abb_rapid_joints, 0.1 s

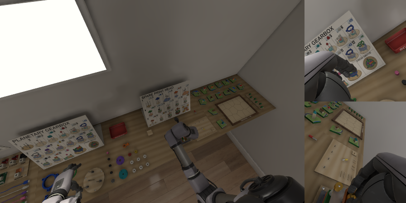R joints -11 -4 106 -40 -104 100, 295 -358 130, 1 0 -100, -30 -95 0, 8, tips 15 35 124, 21 57 125, 5 58 125, -12 43 55, -28 40 51. L joints -19 19 133 11 -76 13, 369 320 220, 0 0 -100, -100 0 0, 96, tips 15 12 123, 26 -105 124, 5 -106 125, -16 -106 122, -40 -102 103. Torso joints 711. Base. Head -28 58. Camera 221 -32 910, 47 -25 -85, -47 -88 0
T_ROB_R: MoveAbsJ [-10.8,-3.7,105.9,-40.0,-103.7,100.5], vmax, fine, tool0;
T_ROB_R: g_MoveTo 7.9;
T_ROB_R: Set_thumb [14.7,34.8,124.3];
T_ROB_R: Set_index [21.4,57.5,125.4];
T_ROB_R: Set_middle [5.0,57.9,124.9];
T_ROB_R: Set_ring [-11.8,42.6,55.3];
T_ROB_R: Set_little [-27.7,40.0,51.0];
T_ROB_L: MoveAbsJ [-19.0,19.1,133.3,10.9,-76.0,13.4], vmax, fine, tool0;
T_ROB_L: g_MoveTo 96.0;
T_ROB_L: Set_thumb [15.0,12.0,123.1];
T_ROB_L: Set_index [25.9,-105.4,124.4];
T_ROB_L: Set_middle [5.0,-106.2,125.3];
T_ROB_L: Set_ring [-16.1,-106.3,121.7];
T_ROB_L: Set_little [-39.7,-102.0,103.2];
Set_torso [711.3];
Set_base [0.0,0.0,0.0];
Set_head [-28.0,58.0];

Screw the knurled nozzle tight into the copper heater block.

T_ROB_R: MoveAbsJ [-11.0,-3.8,106.2,-40.2,-103.4,99.7], vmax, fine, tool0;
T_ROB_R: g_MoveTo 0.0;
T_ROB_R: Set_thumb [16.6,41.8,121.7];
T_ROB_R: Set_index [21.4,53.5,123.9];
T_ROB_R: Set_middle [5.0,55.0,122.9];
T_ROB_R: Set_ring [-11.7,42.6,55.2];
T_ROB_R: Set_little [-27.5,40.1,50.9];
Set_base [-0.1,0.0,0.0];
